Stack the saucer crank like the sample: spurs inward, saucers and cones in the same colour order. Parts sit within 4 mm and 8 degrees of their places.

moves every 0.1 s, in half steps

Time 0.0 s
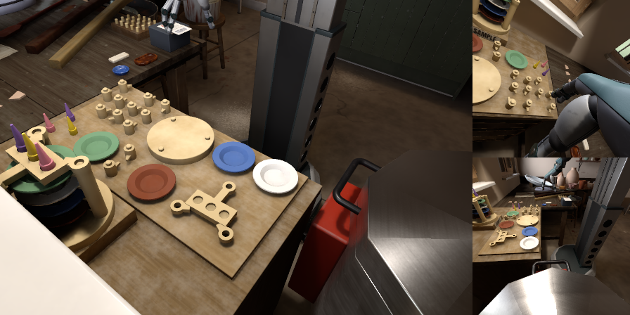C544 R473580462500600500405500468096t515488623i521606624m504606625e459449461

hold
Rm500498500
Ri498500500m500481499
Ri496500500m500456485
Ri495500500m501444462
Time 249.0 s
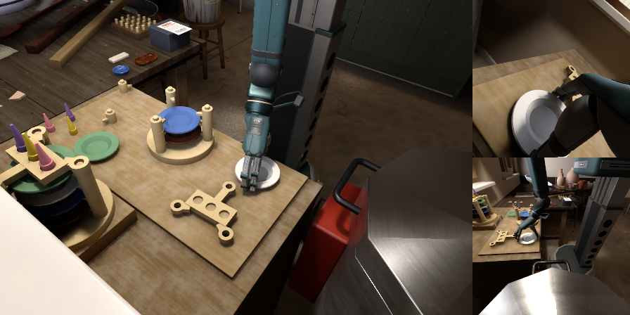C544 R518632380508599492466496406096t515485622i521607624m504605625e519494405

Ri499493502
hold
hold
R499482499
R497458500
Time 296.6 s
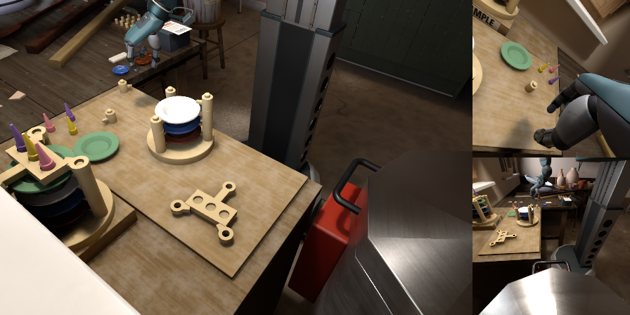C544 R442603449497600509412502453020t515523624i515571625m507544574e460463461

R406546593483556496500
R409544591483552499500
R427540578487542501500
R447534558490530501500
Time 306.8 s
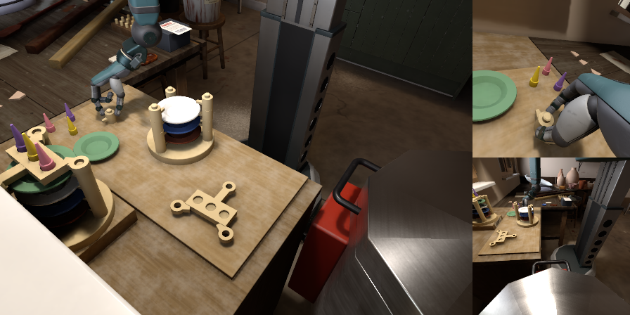C544 R418627428500594466400501501012t515528625i515567626m506543574e458492454

Rt500502499i500497499
Rt500503499m500500498
Rm500500497
hold
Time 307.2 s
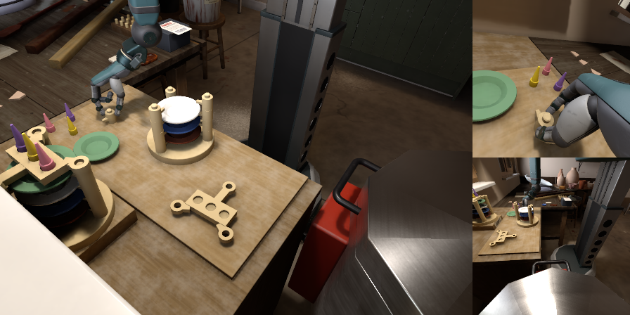C544 R418627428500594466400501501012t515528625i515566625m506544572e458492454

Rm500500498
hold
R500500500501498501500
R500500497513484502500
R499500493527466503500
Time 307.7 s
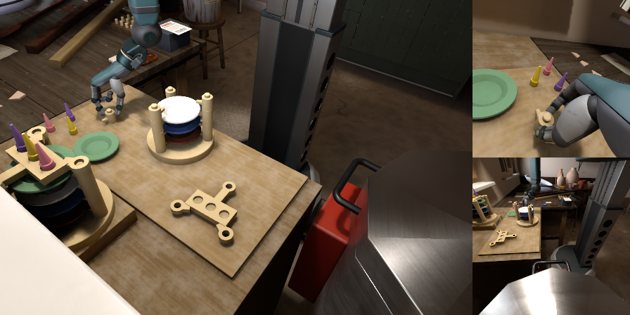C544 R418627428501595470400500497012t515528625i515566625m506544571e458491453

R498500491537452505500
R501500492541446507500
R503500492540442512500
R505500493539440517500
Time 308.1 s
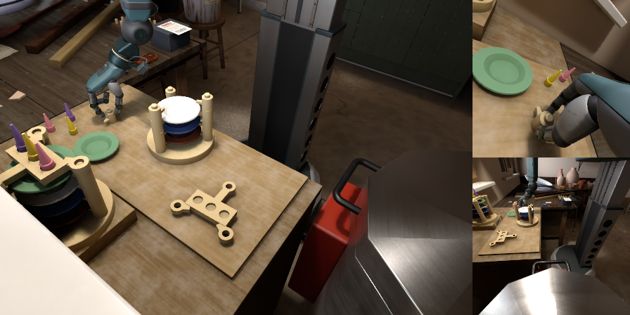C544 R418628427501600498408500460012t515528624i515566625m506544571e459489451

R505500493537440524500
R507502493534440526500
R509502495533442532500
R510504496530446534500
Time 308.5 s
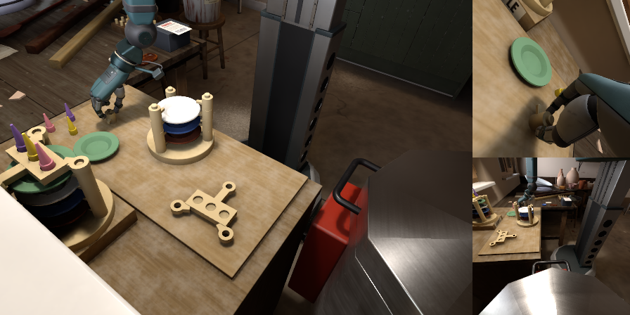C544 R418628427478596519434500425012t515528624i515566625m506544571e461490448

R509504498526452536500
R507504499519464531500
R500500500501496504500
R496494501486524478500
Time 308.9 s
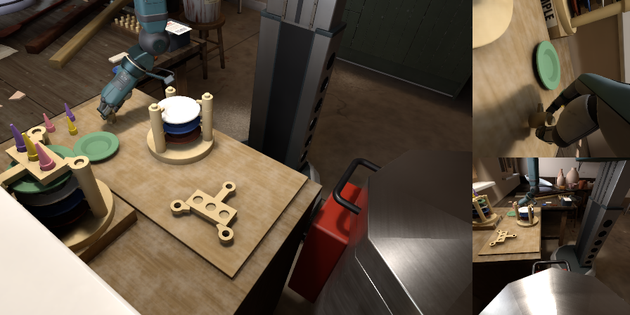C544 R419628427457587523452500412012t515528624i515566625m506544571e461492447

R499474501487524477500
R510450499
R537430497499498499500
R563420495500492500500
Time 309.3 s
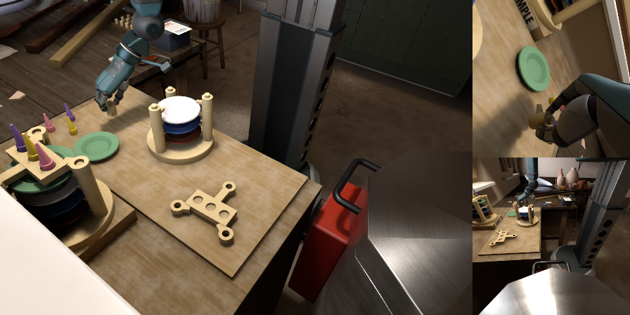C544 R422619427468592522444500417012t515528624i515566625m506544571e462481447

R581424495500488500500
R594430494500488500500
R598434493500486500500
R598434493501484499500
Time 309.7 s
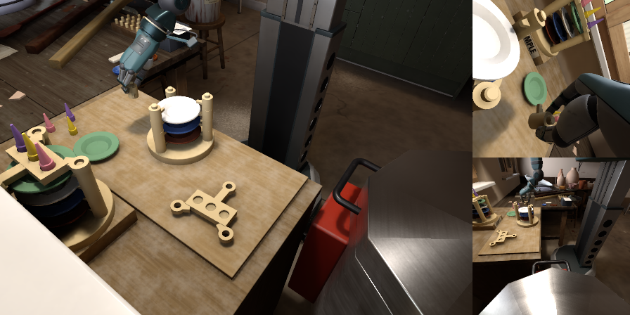C544 R441603425466592518452500413012t515528624i515566625m506544571e469465442

R598436493501484499500
R593442493500484500500
R574470493500486500500
R551498495500490500500
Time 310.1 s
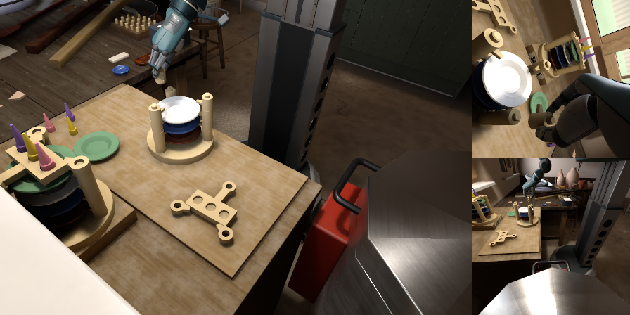C544 R459592424464592515462500408012t515528624i515566625m506544571e477455437

R527508497
hold
R501500499501500499500
hold
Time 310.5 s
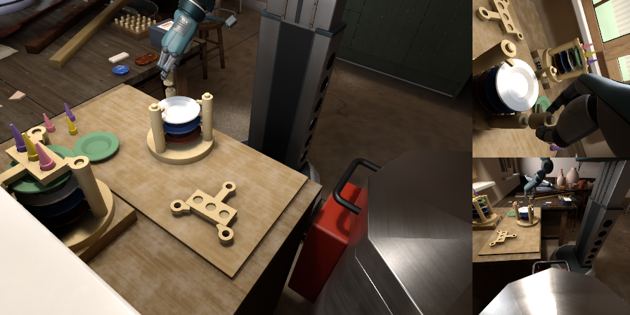C544 R462593424464592514464500407012t515528624i515566625m506544571e478456436

R500500500500500500500
R500500500
hold
R500502500
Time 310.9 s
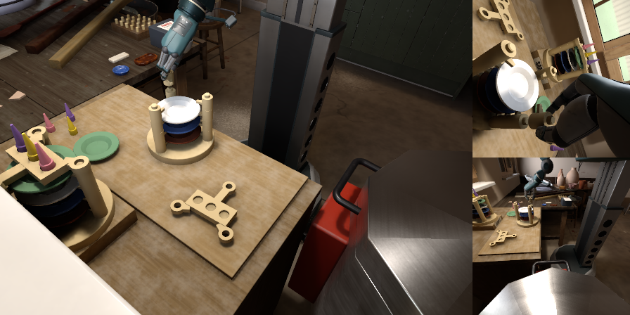C544 R462593424464592514464500407012t515528624i515566625m506544571e478456436

R500512500500504494500
R499520501501508489500
R500524503
R501520501
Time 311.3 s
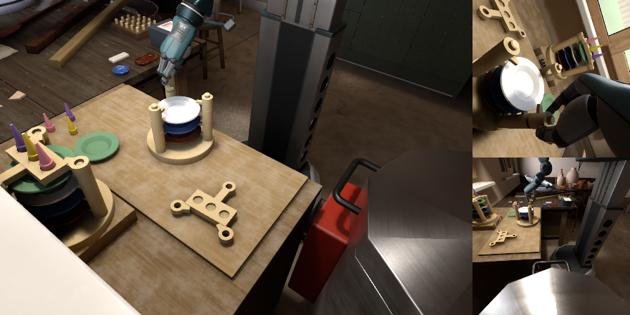C544 R463597424469594516461502408012t515528624i515566625m506544571e477458435

R500512500
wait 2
Rm500500499
Rt500501500i500499500
Rt500499500i500501500m500500501
Rt500497500i500503500m500500501
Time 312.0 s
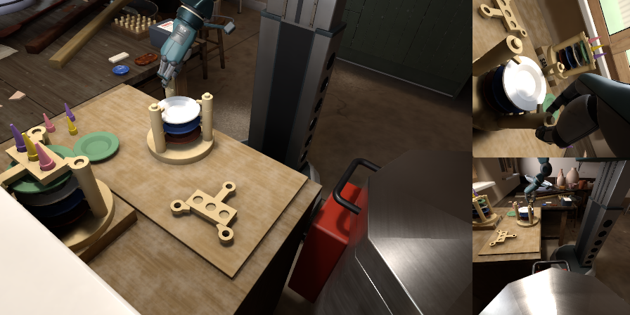C544 R463598424469594516461502408013t514527625i515567625m506544571e477460435

Rt500496500i500504500
hold
Rt500497500m500500501
Rm500500502
R500496500t501498500i500501500
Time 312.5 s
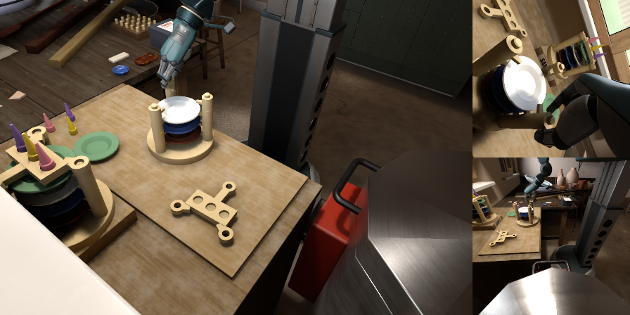C544 R463598424469594516461502408019t514524625i515570625m506544572e477460435

R497476500499502499500m500500502
R489454496497506497500
R460448485493518493500
R430458472490530485500m500500501
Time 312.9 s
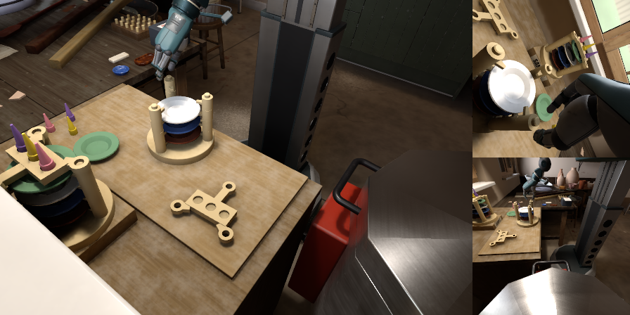C544 R461592423471594515458502409020t515522625i515571626m506543574e479451438

R406488463486540481500
R396516461481544479500
R395532459478546482500
R396536461475544484500
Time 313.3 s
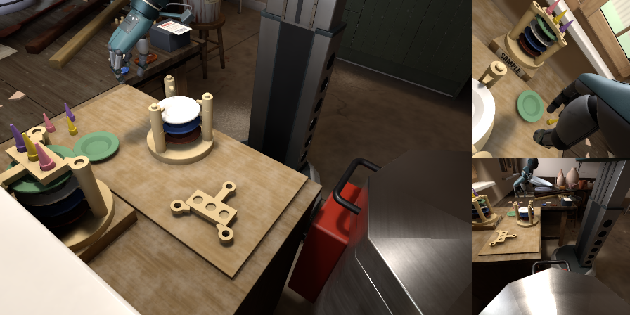C544 R439592414491599509430499428020t515522625i515571626m506543574e474453442

R399544464475542487500
R404552467477540489500
R421570471479532492500
R440584478485524495500
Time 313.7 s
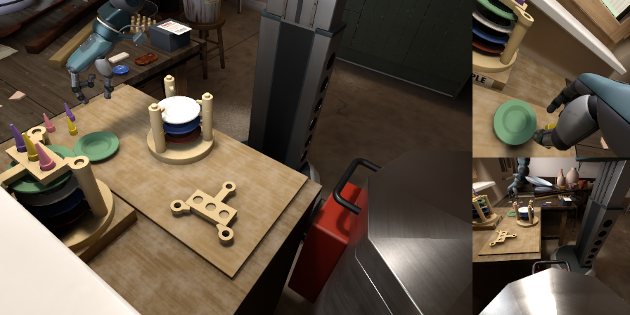C544 R420604406500600494413497451020t515522625i515571626m506543574e467469442

R465580488490514498500
R483564496
R496536501497502503500
R501514501
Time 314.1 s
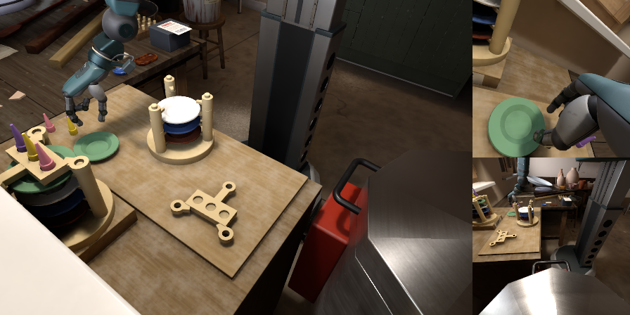C544 R415616404501599489410497457020t515522625i515571626m506543574e465483442

hold
hold
hold
Rt500493501i500510500m500501505
Rt498474500i500526497m499511522
